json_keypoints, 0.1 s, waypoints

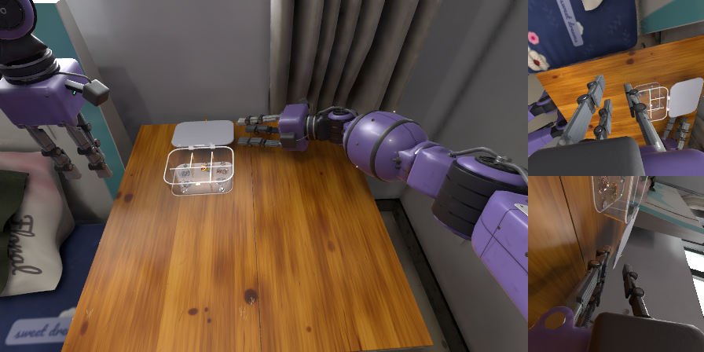R 849 12 629, 35 90 -27, 9 25 96, 30. L 620 286 753, 0 0 -100, 100 2 0, 32. Camera 250 -4 1107, 67 -3 -74, -5 -100 0
{"right": {"points": [806.7, -95.4, 661.4, 846.5, 6.1, 605.5, 851.1, 18.5, 653.3]}, "left": {"points": [620.0, 286.2, 872.9, 646.2, 286.8, 752.9, 594.0, 285.8, 752.9]}}

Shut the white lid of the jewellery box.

{"right": {"points": [818.0, -61.2, 651.6, 858.2, 40.0, 595.5, 862.7, 52.6, 643.3]}, "left": {"points": [620.6, 286.8, 873.6, 646.3, 287.3, 753.5, 594.0, 285.8, 753.7]}}
